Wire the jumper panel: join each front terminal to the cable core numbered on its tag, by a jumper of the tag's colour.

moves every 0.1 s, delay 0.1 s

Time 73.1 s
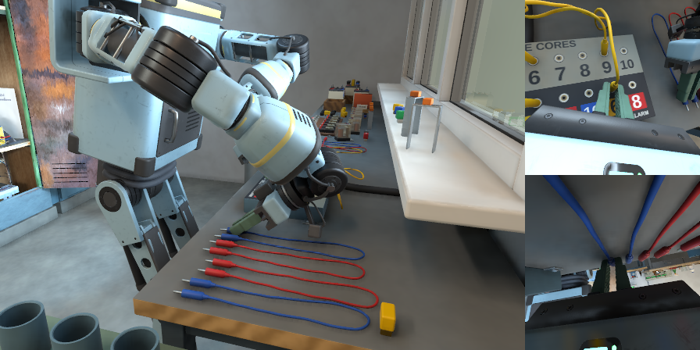C518 R491584416425564516480501402011e471505389 L512574454550576459439498421011e525499535

hold
hold
hold
hold
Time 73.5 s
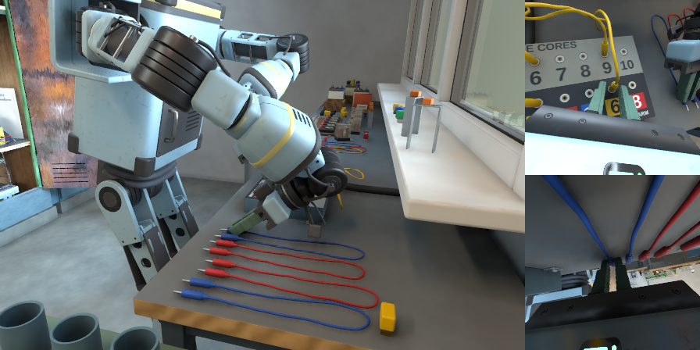C518 R491584416425564516479501402011e471505389 L512573454551576459439499421024e524499535

hold
R499500499 L499498501501500502500
R500496499 L497494502502501503500
R500486501500499497500 L495486505504500506500
R502474504500499493500 L493478509507500509500
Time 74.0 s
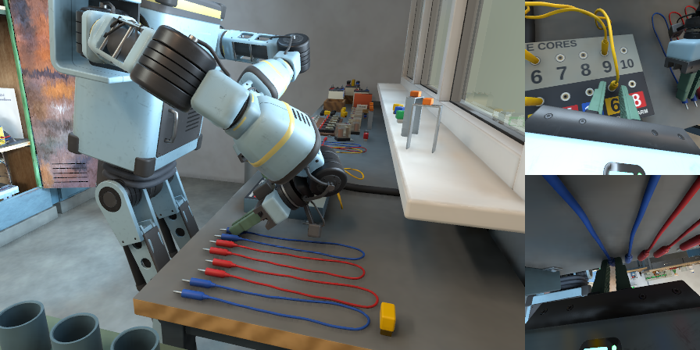C518 R491583415425564516480500402011e471505388 L511572454549578460438498421024e525498535

R504464508500498488500 L493468511507499510500
R505458510499498485500e480468484 L496461513507499510500e507472513
R505455512499497483500e479468485 L500460518507499510528e508471519
R506455513500497482500e478472488 L503464523506498510500e509477525
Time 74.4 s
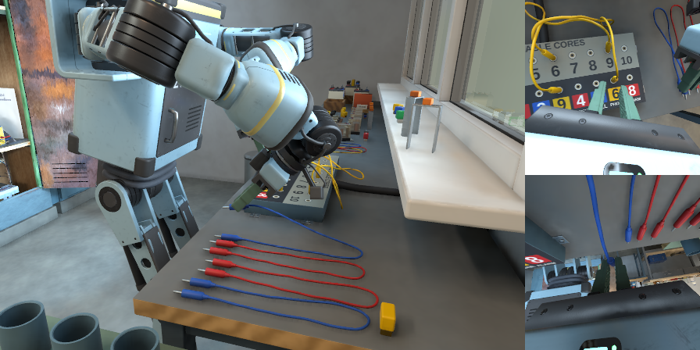C518 R492569418437576513483502402011e464494382 L509560459538587469439498421024e528489540

R508461517500497482500 L506475531506498511500e510485532
R511470524500497483500 L509488541506498511500
R515481532499497483500 L510498548506498510500
R518489539499497482500 L511501551506498510500
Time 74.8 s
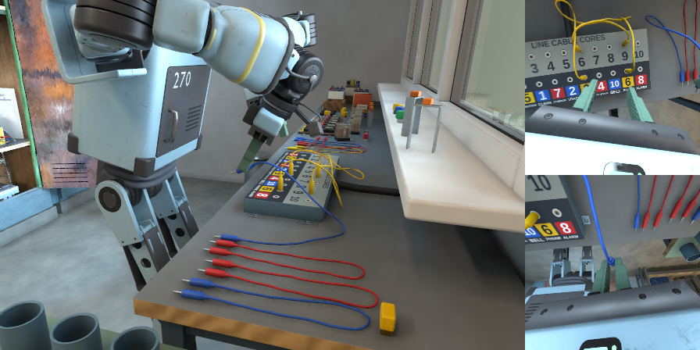C518 R495552426459591510488506401011e457484378 L511548472524594478442496419052e532482554

R519495543500497481500 L510503552506498510500e506501549
R520496545500497481500e520491513 L510503551506498510500e503500549
R520496545500497482500e523490516 L510502551506498510500e499502549
R520496545500497482500e525491519 L511502552507498511500e496503549
